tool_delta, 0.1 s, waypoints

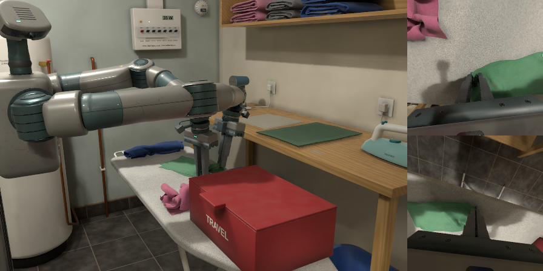R 61 452 1297, -19 98 -11, 59 3 -81, 3. L -11 475 1255, 3 100 9, -70 -4 71, 21. Base. Camera 1369, 0 25 97, 100 2 0

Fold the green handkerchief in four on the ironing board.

R500500500500501500501 L500503502499499500493 B500500500
